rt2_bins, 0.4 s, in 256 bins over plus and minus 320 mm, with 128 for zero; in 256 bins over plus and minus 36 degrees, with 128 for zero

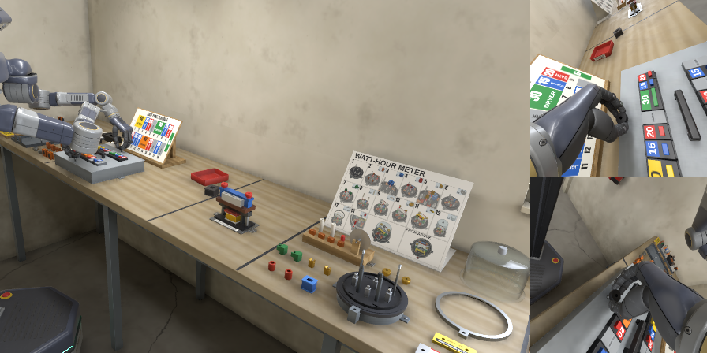R 260 204 86, 10 16 -98, -85 52 0, 17, tips 15 27 125, 24 60 125, 6 58 125, -10 43 55, -22 42 51. L 445 338 84, -6 -9 -99, -85 53 0, 16, tips 16 -29 124, 24 -61 125, 6 -60 125, -10 -43 56, -22 -41 51. Base. Camera 584 -1590 658, 27 90 -34, 96 -26 9

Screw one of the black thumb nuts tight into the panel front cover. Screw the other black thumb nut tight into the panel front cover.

0 128 127 127 127 128 114 250 128 128 128 128 128 128 128 128 128 128 128 128 128 128 128 127 128 128 128 128 113 250 128 128 128 128 128 128 128 128 128 128 128 128 128 128 128 128 128 128
